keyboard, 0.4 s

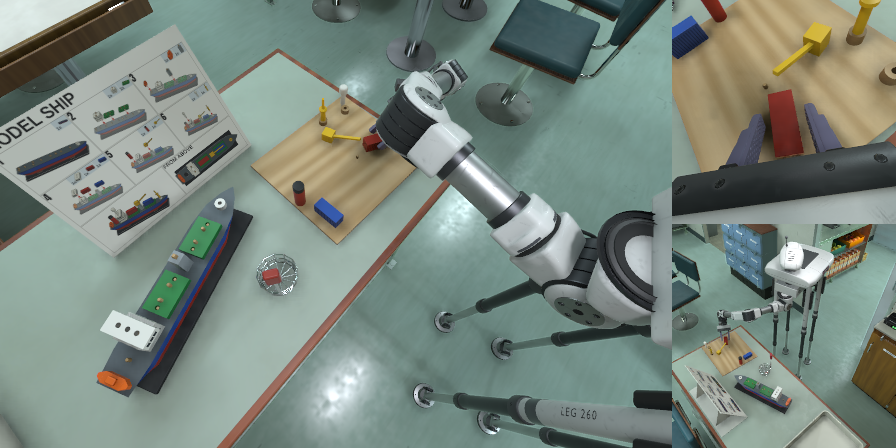R 139 726 596, -69 68 -26, -35 0 94, 49. Base. Camera 1625, 3 91 42, 100 -3 0

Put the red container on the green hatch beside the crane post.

> a1 f3 x32
